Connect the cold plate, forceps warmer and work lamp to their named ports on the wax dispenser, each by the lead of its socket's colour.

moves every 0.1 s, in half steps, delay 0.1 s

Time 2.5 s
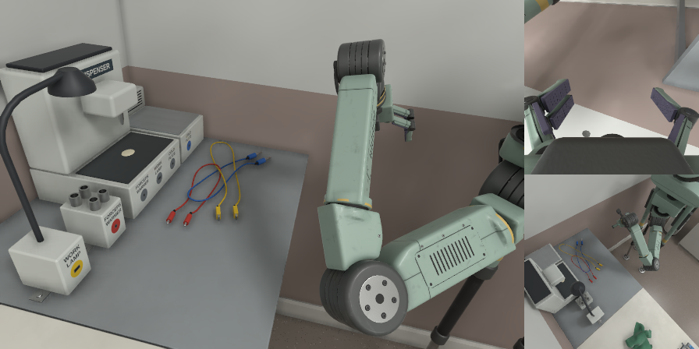C532 R568576423543575550410533529120e541594329

hold
R487498497498498506500
R466494491496496517500
R449492490493494531500
R441492490490492541500e503424471
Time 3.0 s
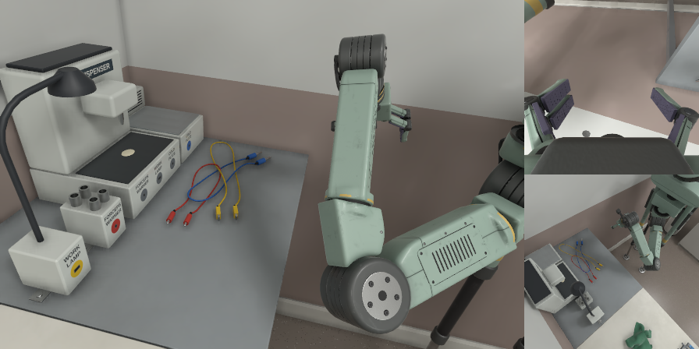C532 R564575422536579549407526527120e540592328

R441494493489490545500e509410466
R442494492490488551500e516410464
R448494494490488551500e524408461
R449494492490488551500e528412466
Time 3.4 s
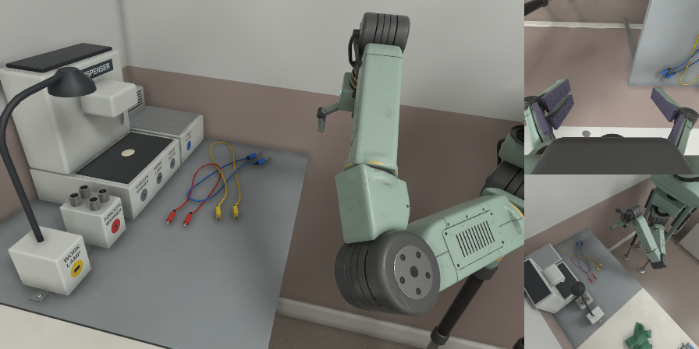C532 R552574420505590544402496519120e542576322

R452494489490490551500e522436476
R453496488490494554500
R452494486486500558500
R453492485483508559500
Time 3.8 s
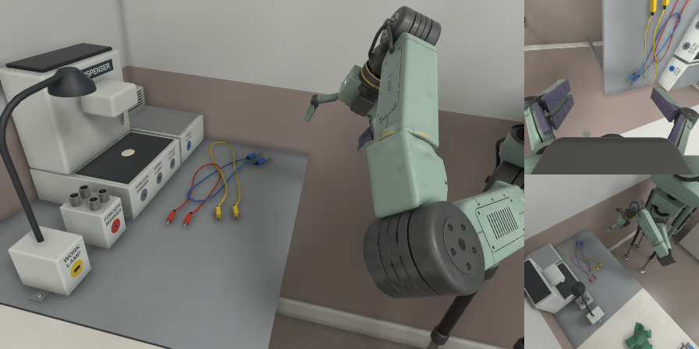C532 R542573418469588536409462515120e546561317

R451490478474524557500
R447490470464540551500
R448488463455556543500
R456490462449566534500
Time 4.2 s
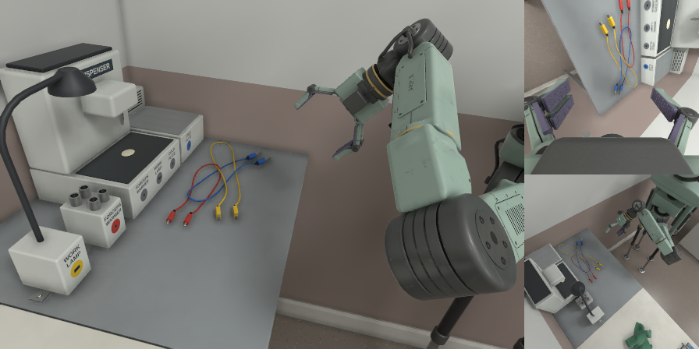C532 R532571413444578528435437543120e550557314

R465490461446572528500
R469490459442574527500
R477488458441572522500
R484488456440566513500e535466477
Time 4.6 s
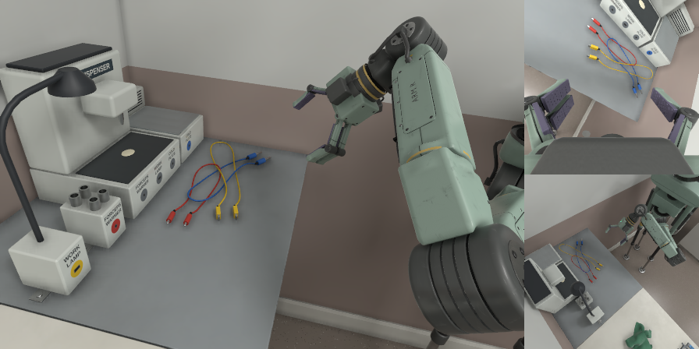C532 R524569404443577527481455587120e555560307

R491486454442558507500e539450478
R496482448446550500500e548432480
R498484449460534496500e535454485
R496486451474518494500e524476489
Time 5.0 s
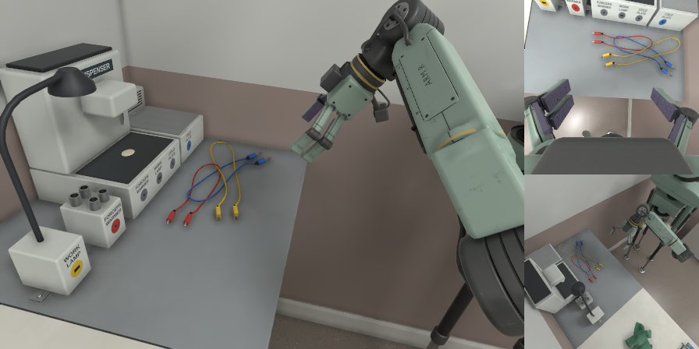C532 R523565394449585517519492598120e563552302

R497492466487506494500
R498496483
hold
hold
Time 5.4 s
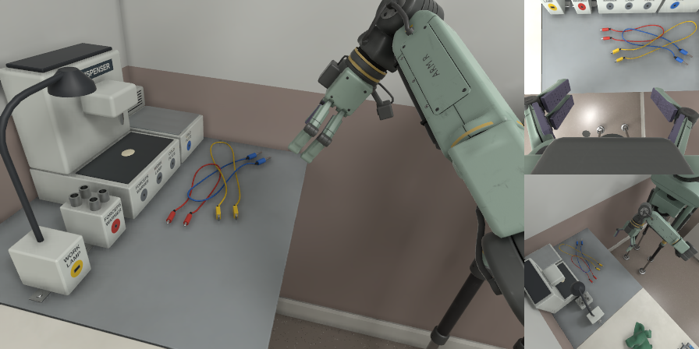C532 R522564388453587512524500597120e566549301

B501501500
B509504500
B522509500
R496502499 B537515500
B548520500
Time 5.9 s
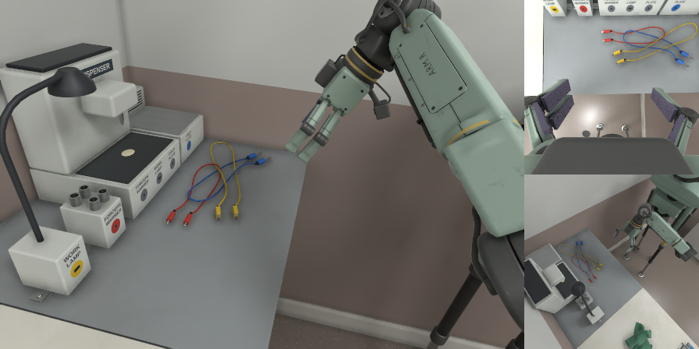C532 R519564387452587512524500597120e563549299

B554523500
B553522500
B546519500
B536515500
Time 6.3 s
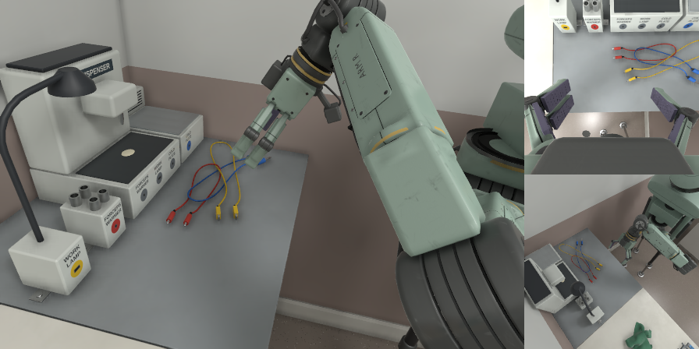C532 R497564380453587512524500597120e541549292

B522509500
hold
hold
hold
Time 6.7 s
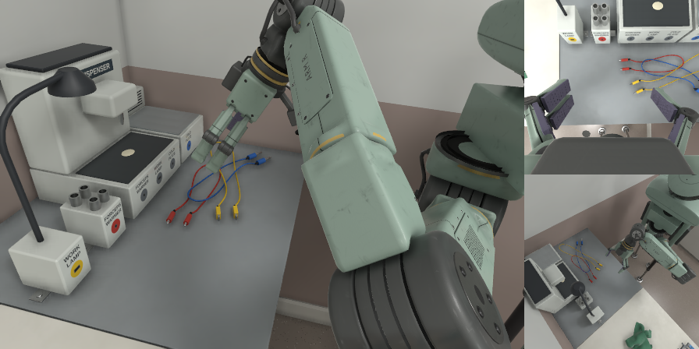C532 R485564377453588512524499597120e530549289

hold
hold
hold
R505506532504500501460
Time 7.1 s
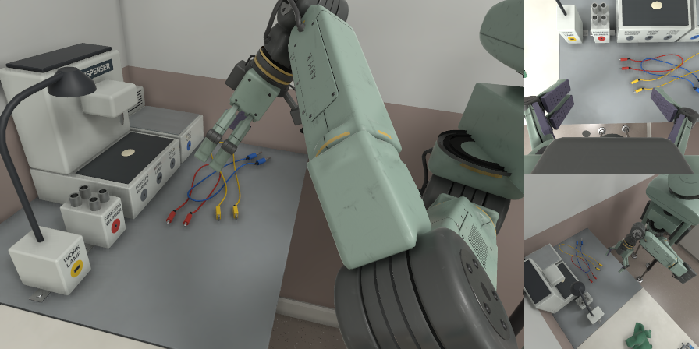C532 R486564377453587512524500597120e531549289

R508516566512498502460
R513528595528482500460
R512534605548462495460
R513536601561442488460
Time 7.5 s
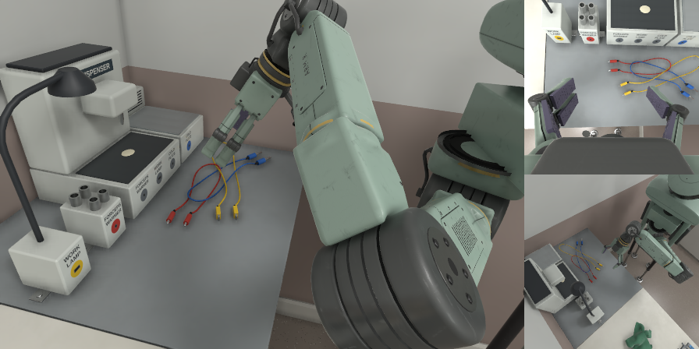C532 R488567389452586518519490598105e525547294

R512536593569428479460
R513534583571422473460e465514533
R510532573568422470460e465516533
R508530566565422468460e466512539
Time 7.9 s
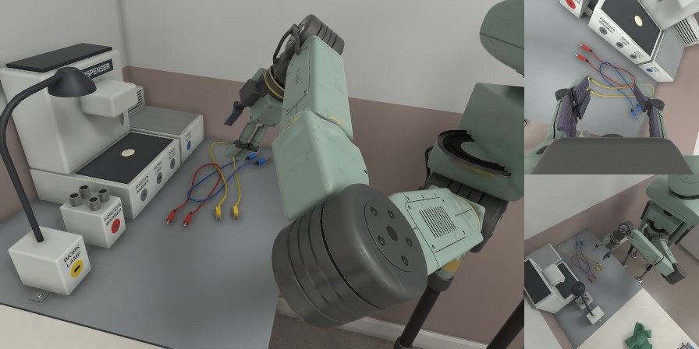C532 R490574408449580532472450582069e518548301

R508528563562422465500e465508543
R508528560559422463500e462510549
R507528558556420460500
R507528555556420460500
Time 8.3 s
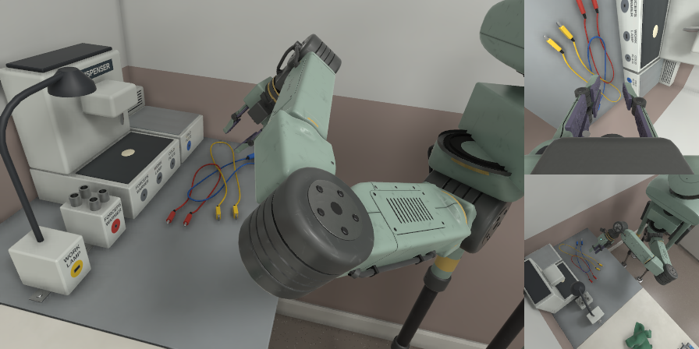C532 R491580421448577538427438527033e511550310

R507528552553422461500
R508530553553422461500
R508530553553422461500
R508528553553420461500e466536567
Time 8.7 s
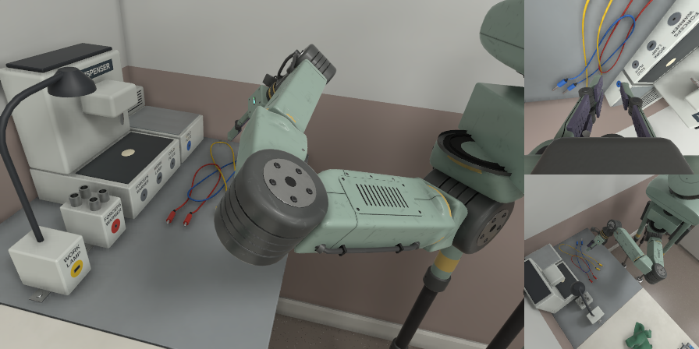C532 R493586432448577538416463461029e503553322

R506528549550420458500
R508530550547420455500
R507532552542420452500
R508532553536418449500
